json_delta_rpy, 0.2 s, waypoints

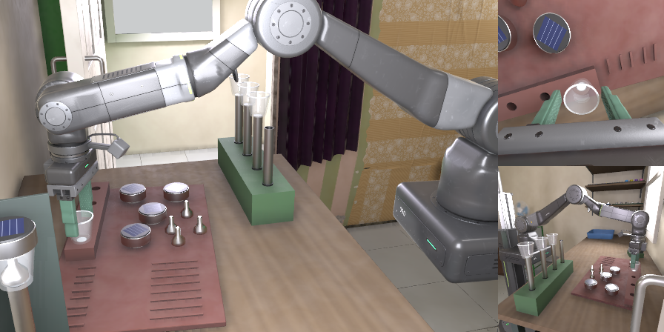R 804 -28 74, 0 0 -100, 21 98 0, 61. Camera 628 818 527, -14 -91 -39, -99 14 1

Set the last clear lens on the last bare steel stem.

{"arm": {"position": {"x": 0.2, "y": 0.2, "z": -0.4}, "rotation": {"roll": 0.0, "pitch": 0.0, "yaw": -0.1}, "grip": 0.32}}
